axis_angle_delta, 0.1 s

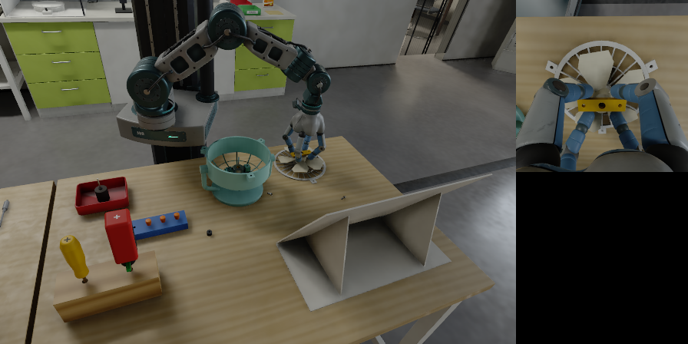R 150 529 50, 0 0 -100, 35 94 0, 45, tips 0 -32 157, 31 0 157, 0 32 157, -31 0 158. Base. Camera 1036 395 654, -78 -1 -62, -7 99 8

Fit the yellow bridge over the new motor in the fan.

position: 0.0 0.0 0.0; gripper: 3.7; thumb: 0.0 0.4 0.0; index: -0.5 0.0 0.0; middle: 0.0 -0.5 0.0; ring: 0.6 0.0 0.0
base: 0.0 0.0 0.0
